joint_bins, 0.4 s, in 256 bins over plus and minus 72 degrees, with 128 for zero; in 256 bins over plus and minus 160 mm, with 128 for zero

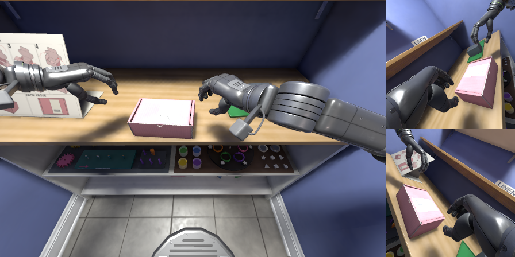R joints 88 49 -66 133 44 -58 53, 480 -43 1003, 43 32 -85, 66 53 53, 33, tips 15 23 124, 21 71 126, 4 71 125, -13 72 121, -27 74 110. L joints 57 67 -23 106 108 -60 -26, 513 263 1008, 29 -37 -88, -53 70 -47, 31, tips 15 -25 124, 21 -70 125, 4 -71 125, -12 -72 122, -27 -75 109. Torso joints 187. Base. Head 0 40. Camera 155 1 1267, 66 0 -75, 0 -100 0

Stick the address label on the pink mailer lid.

129 128 129 127 131 128 126 92 128 128 128 128 128 128 128 128 128 128 128 128 128 128 128 126 129 129 128 129 130 128 93 128 129 128 128 128 128 128 127 128 128 128 128 128 128 128 128 128 128 128 128 128
